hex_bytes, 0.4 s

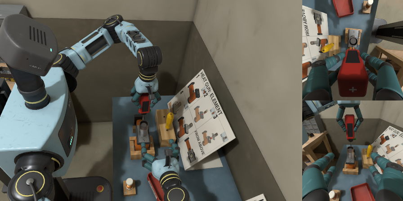R 81 658 382, -19 34 92, 98 0 20, 84, tips 19 -50 131, 19 50 131, -19 50 131, -19 -50 131. L 30 633 574, 0 100 1, -98 0 -21, 32, tips 19 24 130, 19 -24 130, -19 -26 131, -19 25 130. Base. Camera 946, 6 73 68, 100 -9 0

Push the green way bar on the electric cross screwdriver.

8008008008008008003FC80080080080080080080080080080080080080C806848800800800D93800800800800800800800800800800800800800800800
